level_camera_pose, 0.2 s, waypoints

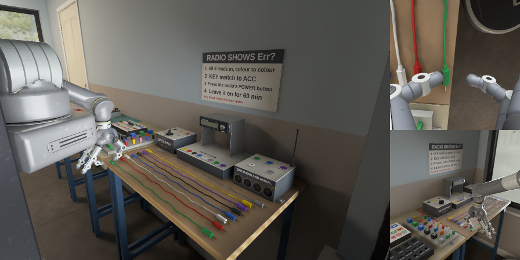R -408 448 919, 1 100 0, -69 1 -72, 39, tips 0 -33 160, 30 123 159, 0 30 161, -30 125 157. Base. Camera 1323, 0 29 96, 100 -1 0
R398612480501600500431501428039t500500500i500500500m500500500r500500500 B500500500

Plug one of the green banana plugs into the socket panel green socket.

R399612481500600500431500428028t500501499i500503498m500491499r500501499
